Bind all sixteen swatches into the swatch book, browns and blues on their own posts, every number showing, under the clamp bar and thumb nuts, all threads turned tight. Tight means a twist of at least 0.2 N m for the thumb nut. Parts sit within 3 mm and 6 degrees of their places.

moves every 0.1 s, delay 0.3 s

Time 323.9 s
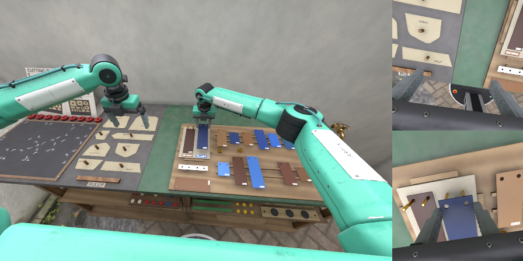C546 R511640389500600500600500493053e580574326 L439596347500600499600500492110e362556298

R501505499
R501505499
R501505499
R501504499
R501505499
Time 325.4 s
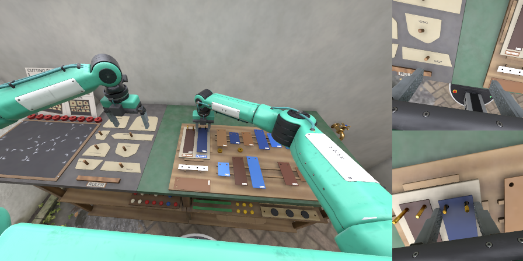C546 R511649389500600500600500493053e578578325 L439596347500600499600500492110e362556298

R501504498
R501502499500500500510
R501501499500500500507
hold
hold
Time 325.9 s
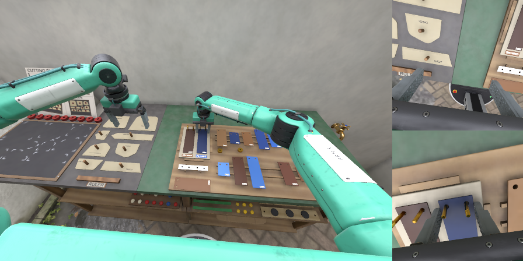C546 R511651390500600500600500493064e577579325 L439596347500600499600500492110e362556298

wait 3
R501491499
R500482499
R500471498
R500467495500499500500
R496473485500492500500
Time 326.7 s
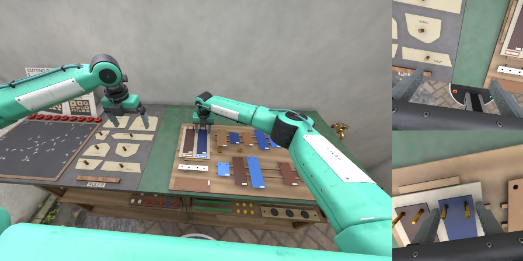C546 R511649389500600500600500493060e578578325 L439596347500600499600500492110e362556298

R491484473500485500500
R488494466500481500500
R488500464500481500500
R487502463499481500500
R488502464499481500504
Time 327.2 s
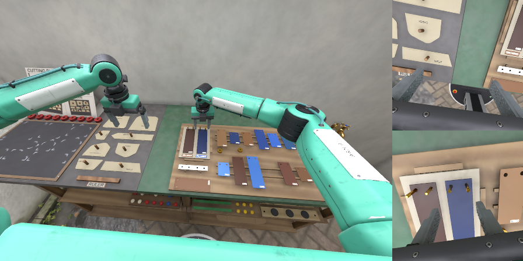C546 R508638382500600500600500508060e583572326 L439596347500600499600500492110e362556298

R488502464500480500500
R487503464500480500500
R487502464499481500500
R487502464499481500500
R487502463500481501500
